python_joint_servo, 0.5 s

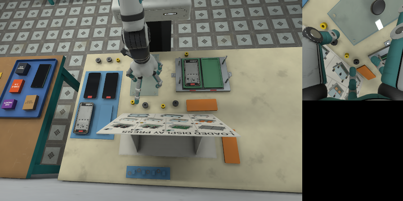R joints -5 17 139 2 24 -87, 398 32 129, 0 1 -100, 0 100 1, 93, tips 0 -54 146, 113 -37 129, 32 44 146, -32 44 146, -113 -37 129. Torso joints 780. Base. Camera 759 119 739, -39 -10 -92, -3 99 -10
arm.servo_j([-0.082, 0.288, 2.434, 0.032, 0.417, -1.515])
arm.gripper.move(0.093)
arm.move_thumb(0.000, -0.054, 0.146)
arm.move_index(0.113, -0.037, 0.129)
arm.move_middle(0.032, 0.044, 0.146)
arm.move_ring(-0.032, 0.044, 0.146)
arm.move_little(-0.113, -0.037, 0.129)
torso.move(0.780)
base.move(0.000, 0.000, 0.000)

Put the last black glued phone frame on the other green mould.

arm.servo_j([0.209, 0.392, 2.261, 0.008, 0.484, -1.784])
arm.move_thumb(0.000, -0.055, 0.146)
arm.move_index(0.112, -0.037, 0.130)
arm.move_ring(-0.032, 0.045, 0.146)
